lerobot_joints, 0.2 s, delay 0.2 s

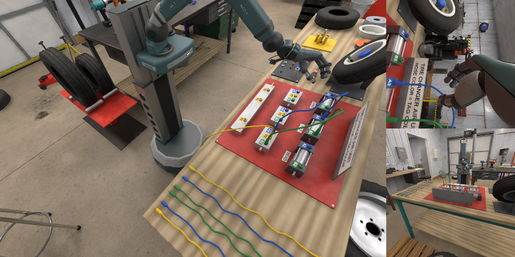R joints -16 44 90 -23 -51, 788 186 1109, 72 -28 -63, 54 80 26, 27, tips 15 26 125, 24 68 125, 6 68 125. Torso joints 738. Base. Camera 806 -578 1570, -45 44 -78, 77 63 -8
{"j1.pos": -15.6, "j2.pos": 43.8, "j3.pos": 90.0, "j4.pos": -23.5, "j5.pos": -51.1, "grip.pos": 28, "thumb_x.pos": 15.0, "thumb_y.pos": 25.8, "thumb_z.pos": 124.5, "index_x.pos": 23.7, "index_y.pos": 68.0, "index_z.pos": 125.2, "middle_x.pos": 6.3, "middle_y.pos": 67.8, "middle_z.pos": 125.2, "t1.pos": 738.4, "forward.pos": 0.0, "left.pos": 0.0, "turn_left.pos": 0.0}

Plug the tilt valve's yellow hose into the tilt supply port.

{"j1.pos": -14.3, "j2.pos": 27.2, "j3.pos": 102.5, "j4.pos": -16.4, "j5.pos": -52.5, "grip.pos": 28, "thumb_x.pos": 14.9, "thumb_y.pos": 26.0, "thumb_z.pos": 124.5, "index_x.pos": 23.7, "index_y.pos": 68.0, "index_z.pos": 125.2, "middle_x.pos": 6.3, "middle_y.pos": 67.9, "middle_z.pos": 125.1, "t1.pos": 738.4, "forward.pos": 0.0, "left.pos": 0.0, "turn_left.pos": 0.0}
